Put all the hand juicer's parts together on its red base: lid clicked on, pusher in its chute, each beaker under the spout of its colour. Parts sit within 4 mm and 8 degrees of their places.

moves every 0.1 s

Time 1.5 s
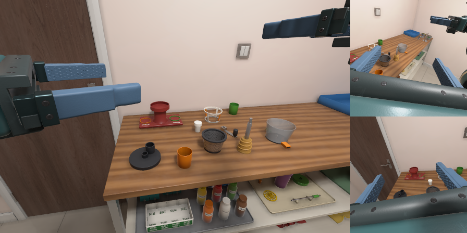C527 R549498324459506591591500542110e632536256 L483513302580507559559504419110e402574281 E489527

hold
B502499497
B507495489
B515490477
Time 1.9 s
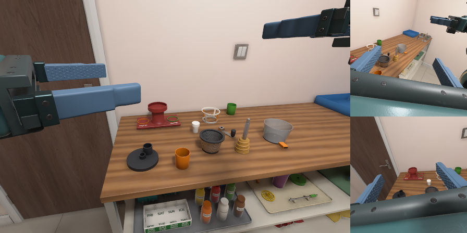C527 R549498324459506591591499541110e632536256 L483513302580506559559504419110e402574280 E489527

B522484465
B529479455
B534475446
B539471437
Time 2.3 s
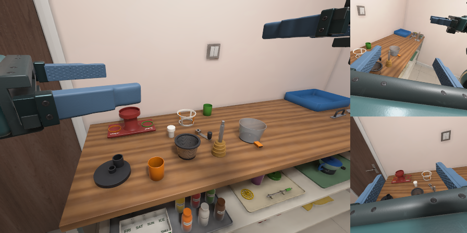C527 R549498324459506591591500541110e630536256 L483513302580507559559504419110e400574277 E489527

B543468430
B547465425
B548464423
B549463421
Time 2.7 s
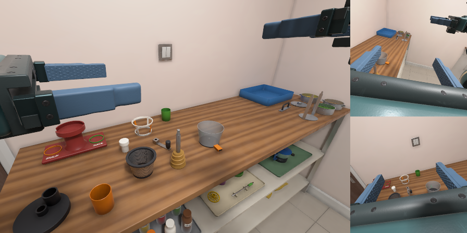C527 R549498324459506591591500542110e630536256 L483513303580507559559504419110e399574275 E489527

B549462419
B548463422
B546464425
B543467430
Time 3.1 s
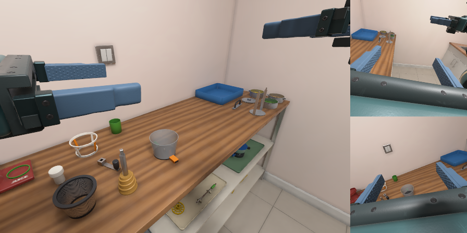C527 R549498324459506591591500542110e630536256 L483513303580507559559504419110e400574276 E489527

B539471436
B534475445
B528480455
B522485465
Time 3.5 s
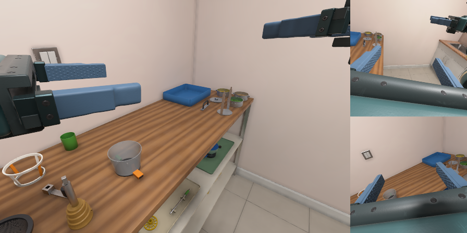C527 R549498324458506591591500542110e631536256 L483513303580507559559504419110e401574278 E489527

B515490476
B507495488
hold
hold
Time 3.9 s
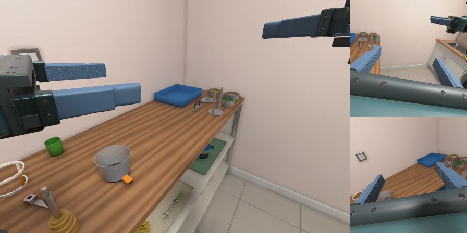C527 R549498324458506591591500542110e632536256 L483513303580507559559504419110e402574281 E489527

hold
hold
hold
hold
hold
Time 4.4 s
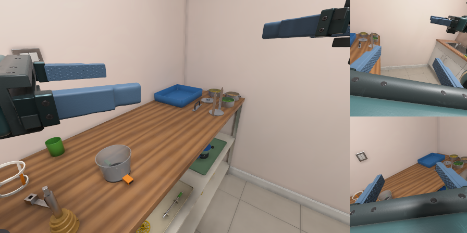C527 R549498324459506591591500542110e632536256 L483513302580507559559504419110e402574281 E489527

E509501
E531502
E563505
E596507
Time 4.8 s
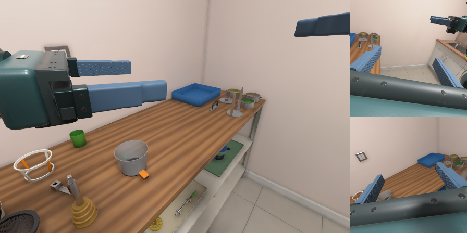C528 R563498316473506596596500527110e635535235 L495513304588507546546504411110e412574296 E498527

E623510
E640511
E644511
E635510
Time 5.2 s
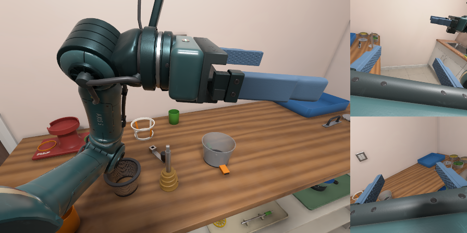C530 R602497267530506595595500470110e617534160 L538512295599507490490504401110e464573334 E531530

E613509
E581506
hold
hold
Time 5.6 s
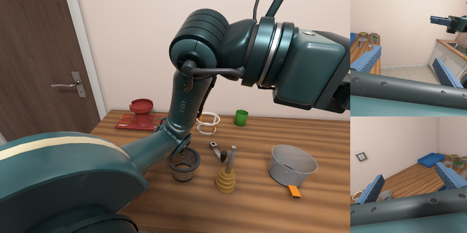C532 R609496231560506580580500440110e588534125 L559511279590507457457504410110e502572340 E551531

hold
hold
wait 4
L503501501499500502500
L510504502496499505500
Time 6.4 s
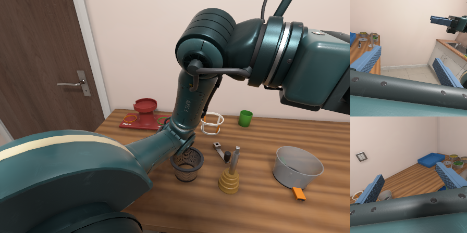C532 R609496230561506579579500439110e587534124 L560511278590507456456503410110e503572340 E552531

L518508504494498510500
L525514505492497515500
L532519507489495519500e510492498
L538525508488492522500e511490498
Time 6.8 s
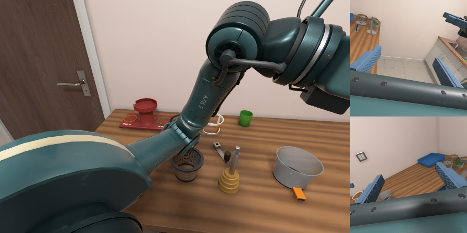C532 R609496230561506579579500439110e587534124 L570517280589521459461484409110e507570339 E552531

L543533509487489526500e514488496
L545541510487486530500e516486495
L545549512488483532500e517485494
L542555516490479532500e517484493
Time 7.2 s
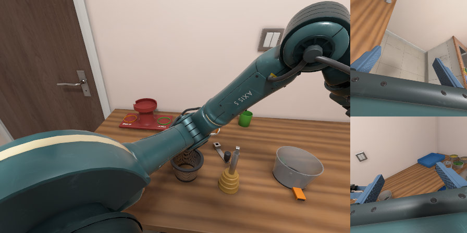C532 R609496230561506579579500439110e587534124 L589533284580550468492457410110e514564336 E552531

L538560520492474532500e517483492
L532562526495469531500e517480492
L524561532499466530500e517479491
L516558539503464527500e516481490
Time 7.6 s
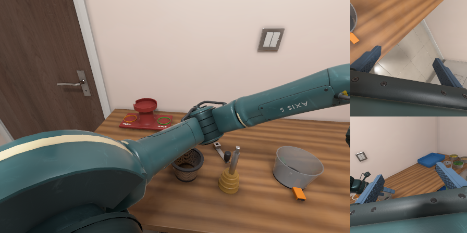C532 R609496230561506579579500439110e587533124 L604559294557582493549459423110e521557333 E552531

L508550544506463523500e514483490
L501543548509462519500e514481490
L496532549512463515500e512483490
L492522549513464511500e512483490
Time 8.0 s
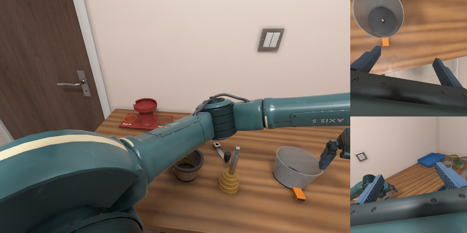C532 R609496230561506579579500439110e587534124 L605578313525593527590487459110e526550329 E552531

L489513546514467508500e509486491
L488506542514472505500e507488493
L488501535513477503500e507490494
L490498527510482502500e503492495
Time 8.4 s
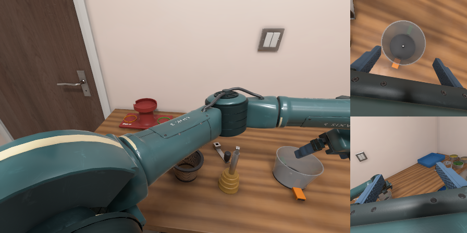C532 R609496230561506579579500439110e587534124 L601582331500586551600500500110e529544325 E552531

L493497519508487501500e503494496
L495497511505492500500e501497498
Le500498500
hold
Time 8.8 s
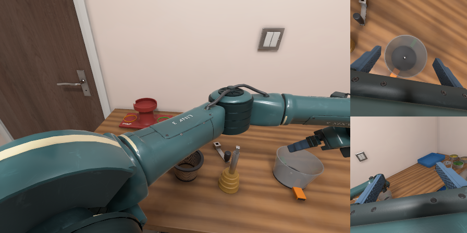C532 R609496230561506579579500439110e587533124 L599580337493582557599500513110e530542324 E552531

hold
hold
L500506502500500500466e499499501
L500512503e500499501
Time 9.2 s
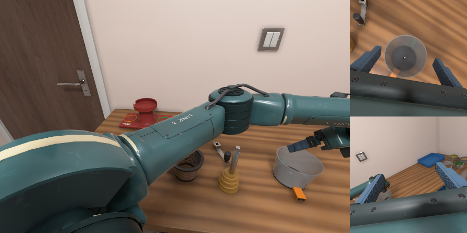C532 R609496230561506579579500439110e587533124 L599581337493582557599500513110e530542324 E552531

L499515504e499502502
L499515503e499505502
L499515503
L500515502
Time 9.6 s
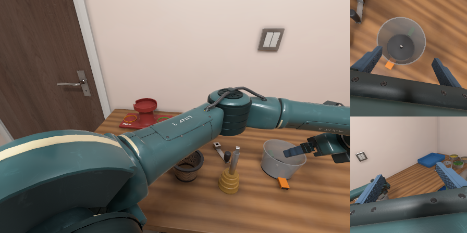C532 R609496230561506579579500439110e587534124 L599588338493582557599500513101e530544325 E552531

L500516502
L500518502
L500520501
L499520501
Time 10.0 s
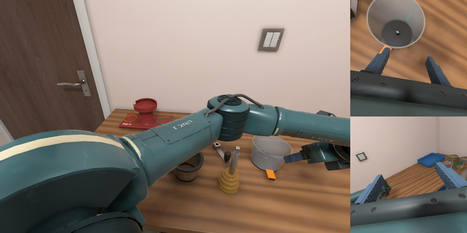C532 R609496230561506579579500439110e587534124 L599595339493582557599500513076e529548325 E552531

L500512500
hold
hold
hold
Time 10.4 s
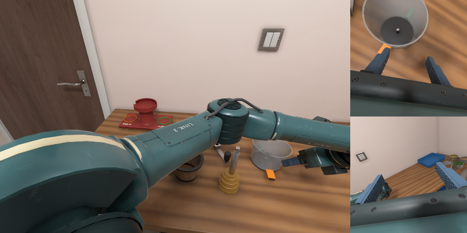C532 R609496230561506579579500439110e587534124 L599599339493582557599500513076e529549325 E552531

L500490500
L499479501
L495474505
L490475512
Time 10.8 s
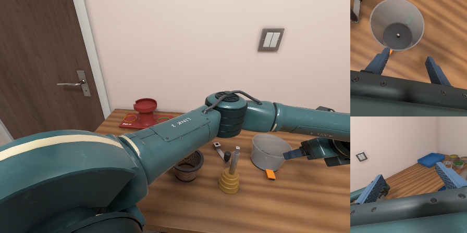C532 R609496230561506579579500439110e587534124 L597590341493582557599500513076e528546326 E552531

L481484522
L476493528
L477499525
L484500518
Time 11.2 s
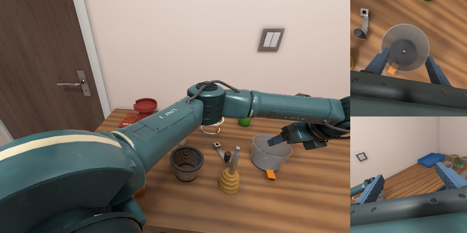C532 R609496230561506579579500439110e587534124 L588587351493582557599499513076e520543335 E552531

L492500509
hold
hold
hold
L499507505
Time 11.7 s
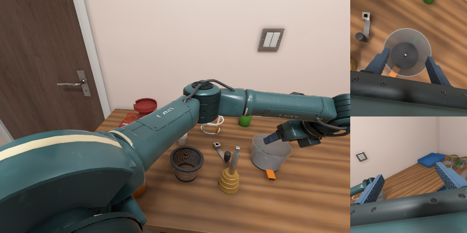C532 R609496230561506579579500439110e587534124 L587587353493582557599499513076e517544337 E552531

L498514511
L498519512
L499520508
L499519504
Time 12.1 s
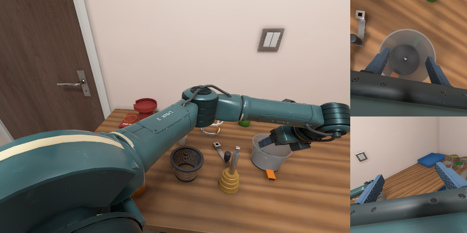C532 R609496230561506579579500439110e587534124 L587595357493582557599500513076e516547338 E552531

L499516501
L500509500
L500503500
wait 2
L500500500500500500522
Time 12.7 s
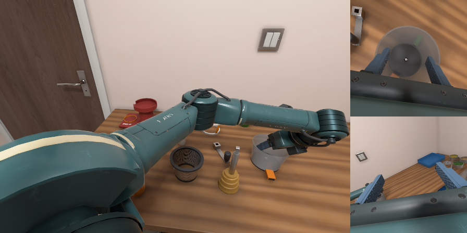C532 R609496230561506579579500439110e587534124 L587598357493582557599500513076e516549338 E552531

L500501500
hold
hold
hold
L500499500500501500500
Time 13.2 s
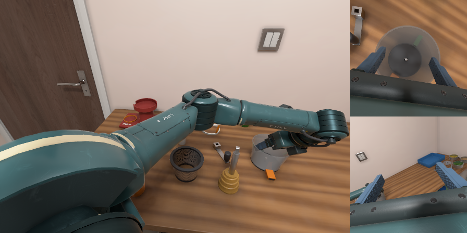C532 R609496230561506579579500439110e587534124 L587599357493582557599500513093e516549338 E552531

L497489501500502500500
L492477503500504500500
L481471508500509500500
L470472512500514500500
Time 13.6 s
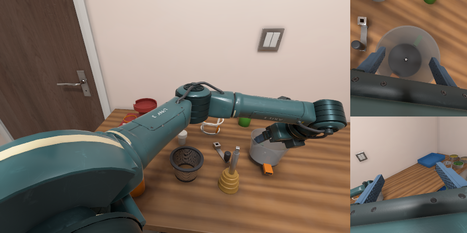C532 R609496230561506579579500439110e587534124 L583591358497582557600500506093e510545342 E552531

L462473515500517500500
L460472516500519500500
L460472515500519500500
L461473515500519500500
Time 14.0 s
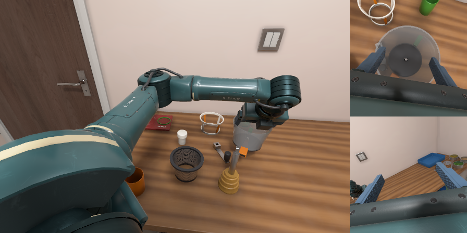C532 R609496230561506579579500439110e587534124 L566579365513582556598500479093e486540351 E552531

L460475515499518500500
L459477515499518500500
L458481515500519500500
L457485516500519500500
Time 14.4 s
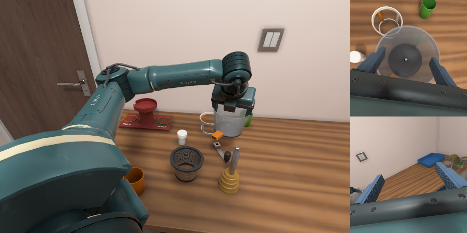C532 R609496230561506579579500439110e587534124 L549570372528582550588499452093e460539353 E552531

L456490516500518500500
L455493516500518501500
L453496516500519501500
L453498516500519500500
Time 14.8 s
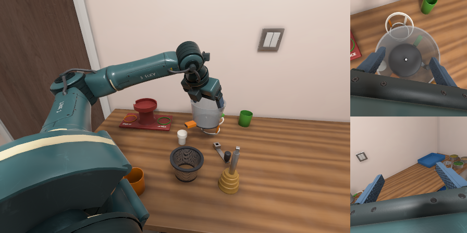C532 R609496230561506579579500439110e587534124 L530567379540582541572500430093e436541346 E552531

L452500516500519500500
L452500516501519500500
L453499515501519500500
L452500515500519500500
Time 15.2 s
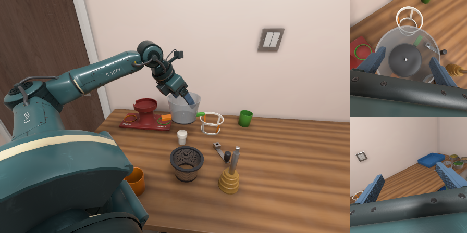C532 R609496230561506579579500439110e587534124 L510567386550582528549500413093e419543335 E552531

L452500516500519500500e483506484
Re498498499 L453500515501518500500e489507489
L460500512501515500500
L472499508500511500500
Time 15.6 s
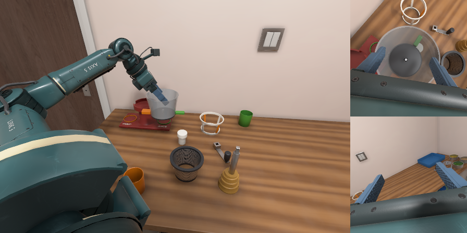C532 R609496230561506579579500439110e586533124 L491566392557581515526499403093e414545329 E552531

L485500504500506501500
L495499502
hold
hold
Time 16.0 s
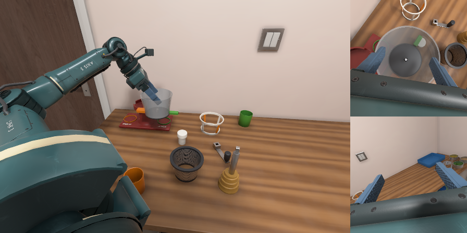C532 R609496230561506579579500439110e586533124 L487566393557582511520500402093e413545329 E552531

L495500510
L489500520
L484500527
L482500529
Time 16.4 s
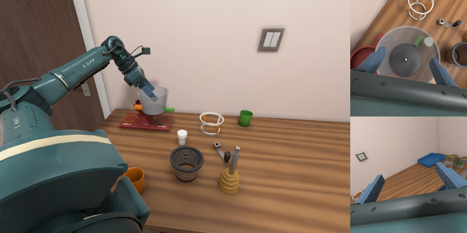C532 R609496230561506579579500439110e586533124 L482566402557582511520499402093e416544332 E552531

L482500531501499500500
L482499531
L482499531
L482500530500499501500
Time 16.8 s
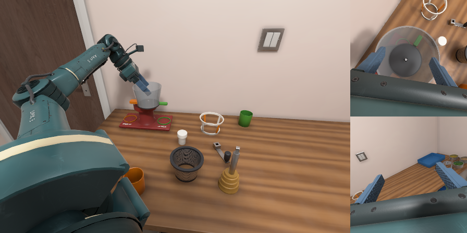C532 R609496230561506579579500439110e586533124 L474566416557581512521500402093e424543338 E552531

L484501527
L487502523
L491505515501499500500
L496507507
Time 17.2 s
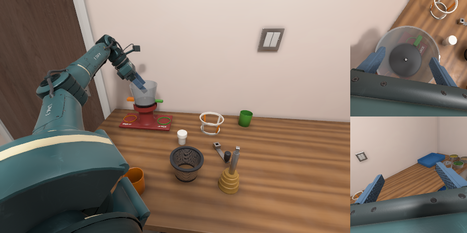C532 R609496230561506579579500439110e586533124 L470568424556582513522500402093e433541344 E552531

L498509502
L499510500
L500510500
L500509500
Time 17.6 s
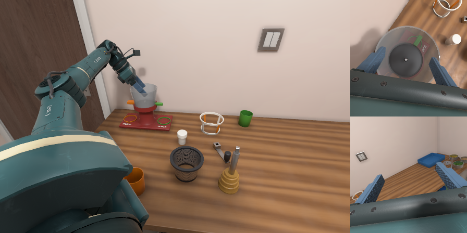C532 R609496230561506579579500439110e586533124 L470573424556582513522500403093e432542344 E552531

L500505499
hold
L500501500
hold
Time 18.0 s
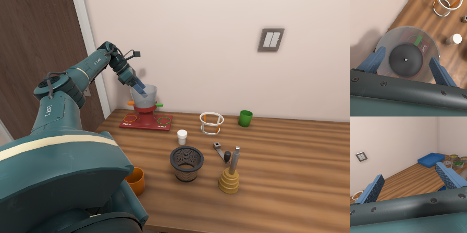C532 R609496230561506579579500439110e586533124 L470573424557581513522500403093e431542343 E552531

hold
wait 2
L500501500500500501490
L500501500500500501490
L500500500500500500490
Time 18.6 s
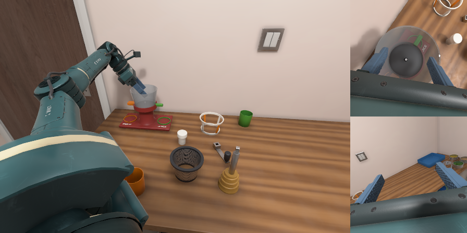C532 R609496230561506579579500439110e586533124 L470574424556582513522500402083e432542343 E552531

L500500500500500500495
hold
L500500500
L501494500500499500500
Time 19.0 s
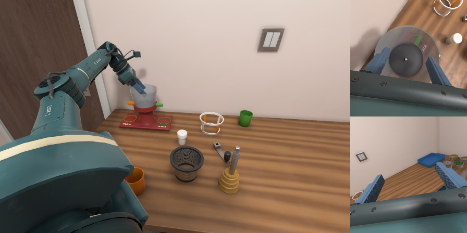C532 R609496230561506579579500439110e586533124 L470573424556582513522500403078e432542343 E552531

L502483500
L507473498500496499500
L515467495500492499500
L522467492501488499500
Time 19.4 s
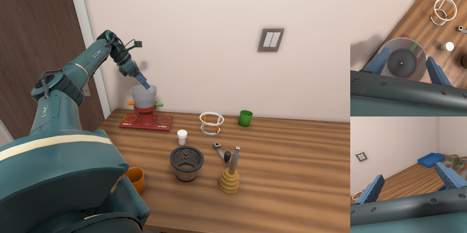C532 R609496230561506579579500439110e586533124 L474562423555581518530500405078e431541343 E552531

L528469490501485498500
L530470489501483498500
L531470489501483498500
L531471489501483498500
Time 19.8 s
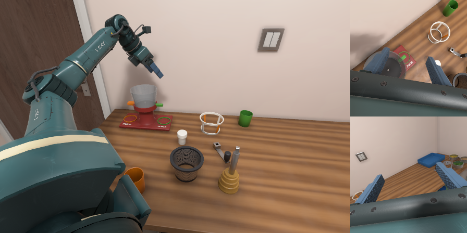C532 R609496230561506579579500439110e586533124 L486549418551580533553501415078e428541341 E552531

L531471489501483498500
L530471489501483498500
L530470489501483498500
L527474490501485498500e515490507
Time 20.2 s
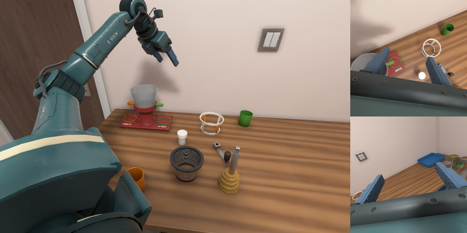C532 R609496230561506579579500439110e586533124 L499536413543578546572501431078e432539344 E552531

L521479492501488498500e513489506
L514486495500492499500
L506495498
L501499500
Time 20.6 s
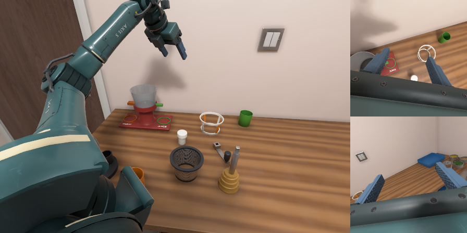C532 R609496230561506579579500439110e586533124 L504531411539577550579500438078e436536345 E552531

hold
hold
hold
B500500501
B500499508
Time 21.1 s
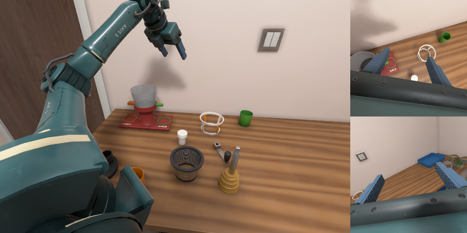C532 R609496230561506579579500439110e586533124 L504531411539577550579500438078e437536346 E552531

B501497521
B503495536
B504494549
B505493559
